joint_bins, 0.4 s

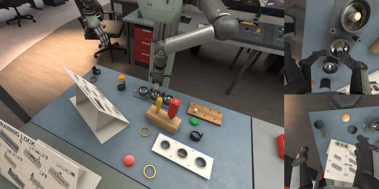R joints 131 52 -126 124 -74 18 67, 442 -275 318, 0 0 -100, 0 100 0, 126, tips 0 -75 145, 23 74 147, 0 74 147, -23 74 147. L joints 84 33 -116 111 -63 -16 0, 421 148 66, 1 -1 -100, 97 26 1, 30, tips 0 24 143, 23 -102 129, 0 -24 146, -23 -102 129. Torso joints 833. Base. Camera 1103 356 759, -62 -28 -73, -44 90 2

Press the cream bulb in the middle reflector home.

127 127 128 126 128 129 127 255 128 128 128 128 128 128 128 128 128 128 128 128 123 126 127 121 132 127 123 65 128 129 129 128 128 128 128 128 128 128 128 128 127 128 128 128
